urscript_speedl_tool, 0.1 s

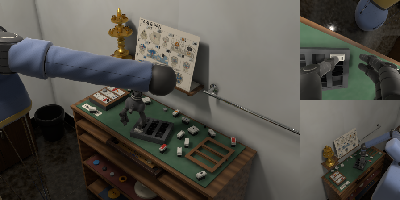R -109 1149 1461, -16 98 6, -91 -17 37, 59, tips 0 -45 179, 15 36 178, -15 36 178. Base. Camera 1238, -1 56 83, 100 1 0

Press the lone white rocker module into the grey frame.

speedl(in_tool([0.000, 0.000, 0.000, 0.00, 0.00, 0.00]), a=5)
rq_move(158)
set_thumb([0.000, 0.008, -0.011])
set_index([0.000, 0.000, 0.000])
set_middle([0.000, 0.000, 0.000])
set_base([0.000, 0.000, 0.00])
